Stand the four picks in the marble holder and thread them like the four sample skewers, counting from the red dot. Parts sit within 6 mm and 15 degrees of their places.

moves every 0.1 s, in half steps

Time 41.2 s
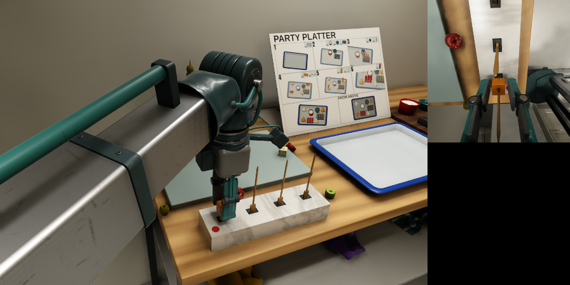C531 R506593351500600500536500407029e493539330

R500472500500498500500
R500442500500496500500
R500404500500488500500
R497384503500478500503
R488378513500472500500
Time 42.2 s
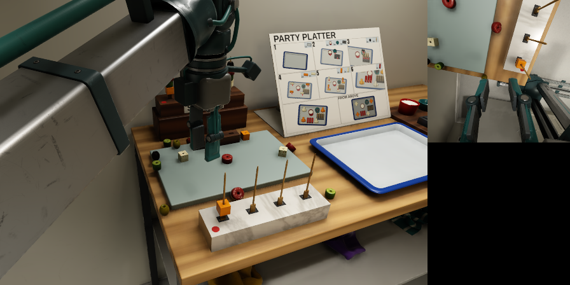C531 R495571364501600500562499421034e486519340

R417554599501468502500
R417556599501468502500
R415558600501468502500
R415558600500468500500
R415558600500468500500
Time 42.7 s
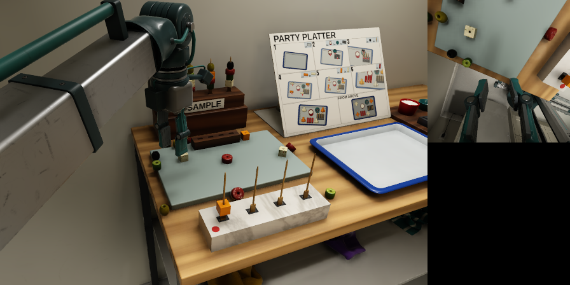C531 R480581382500600499576500435035e472529359

R420558594502468499503
R436564575503472501503
R456564553503478501503
R474550529501486502500
hold
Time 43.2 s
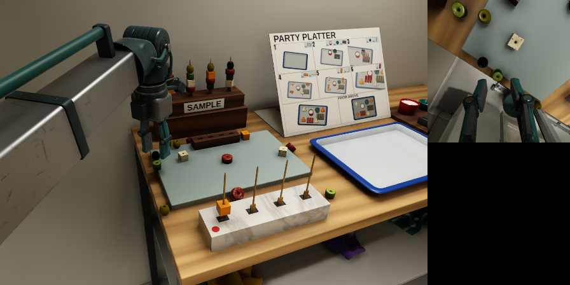C531 R468594396500600500587500451038e462539372

hold
hold
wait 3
R500518500
R500536500
R500548500
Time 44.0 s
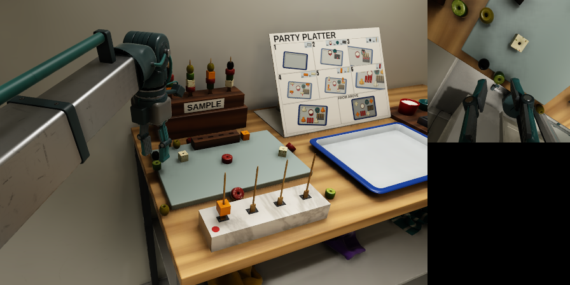C531 R468595397500600500587500451038e462542373

R500546500500500500477
R500534500
R500520500
hold
hold
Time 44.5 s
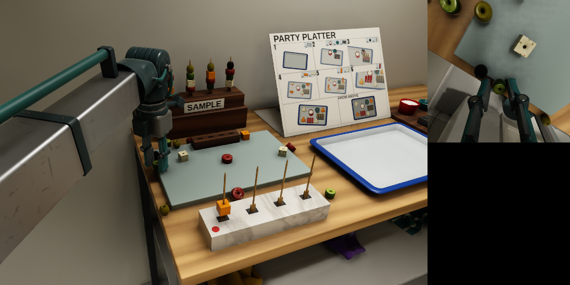C531 R468603397500600500587500451022e462547373

hold
hold
hold
R502470499
R506438493
R524410472
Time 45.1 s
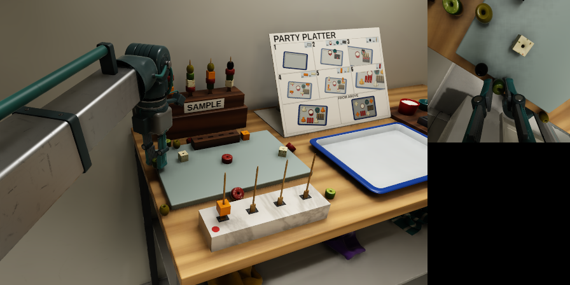C531 R468599396500600500587500451019e462544372

R544402447
R564410425
R574418411
R580424404
R581428402
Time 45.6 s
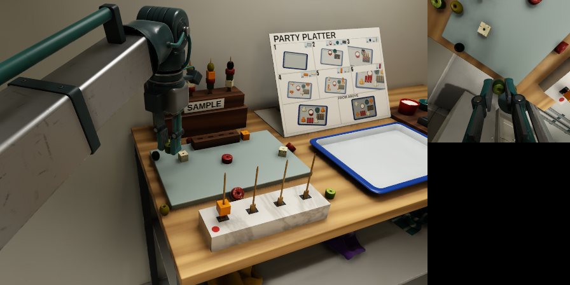C531 R480581383499600500587501451019e472529359

R583428401
R585430400
R587436400
R587444400
R580458406
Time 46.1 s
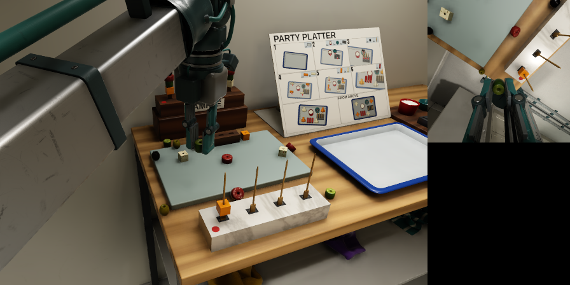C531 R497568362499600500587501451019e486518341

R569474417
R546488445
R525494469
hold
hold
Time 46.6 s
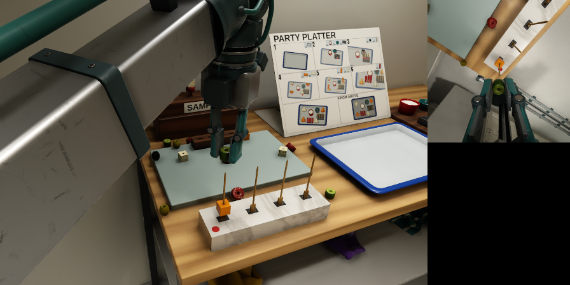C531 R506564351500600500587500451019e493515331

hold
hold
R498524501
R498546501
R500558500
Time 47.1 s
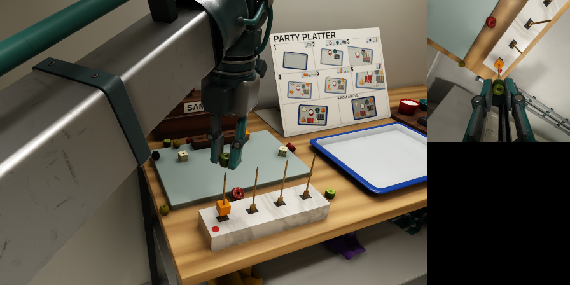C531 R506567351500600500587500451019e493517331

R500558500
R500570500
R500584500
R500586500
R500572500500500500511
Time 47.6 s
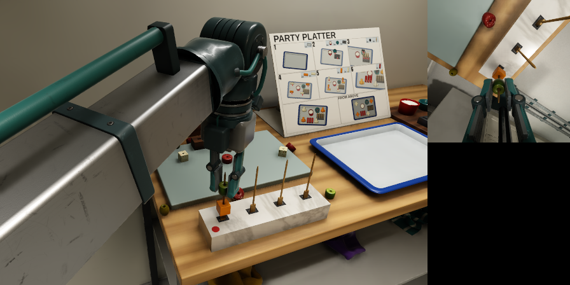C531 R506583351500600500587500451019e493530331

R500548500
hold
hold
R500502500
hold
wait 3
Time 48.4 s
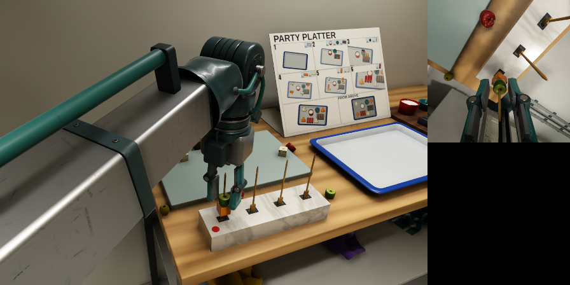C531 R506588351500600500587500451031e493535331

R500470500
R500438500500500500503
R500400500
R500384506500500500504
R503406537
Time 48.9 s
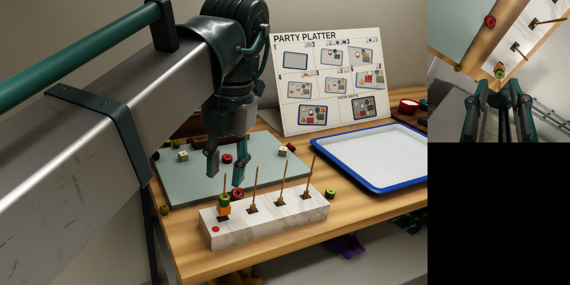C531 R506573352500600500587500451035e493524331

R506444573
R507494606
R509530622500500500504
R509550627
R507560629502500499503
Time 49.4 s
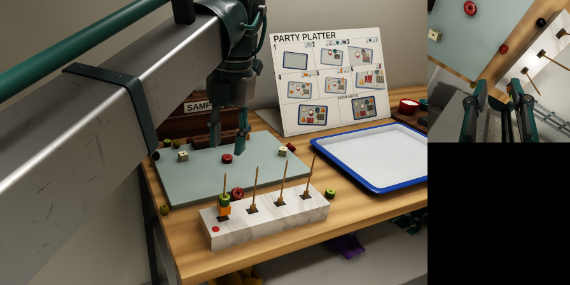C531 R507574373500600500587500451040e496521349

R508562631
R508562631
R508562631
R508564625
R505568600
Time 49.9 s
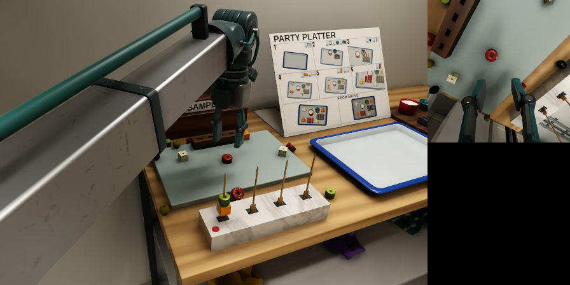C531 R509586399500600500587500451041e498531374

R505570571500500500503
R503552537500500500503
R502530516500500500503
R500510506502500499503
hold
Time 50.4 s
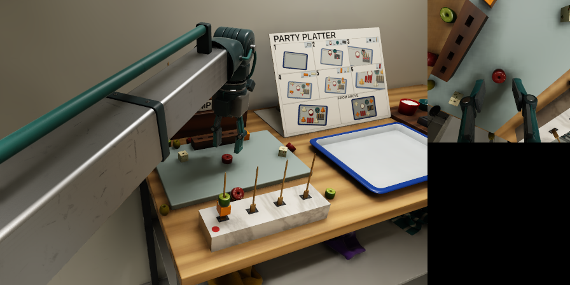C531 R510594405500600500587500451044e499540383

hold
R500500500500500500500
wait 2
R500518500
R500536500
R500548500
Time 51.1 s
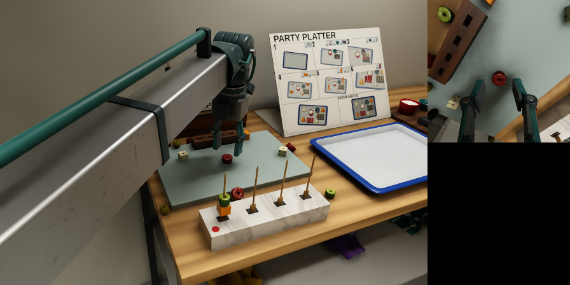C531 R510597406500600500587500451044e499542383

R500548500500500500477
R500534500
R500520500
hold
hold
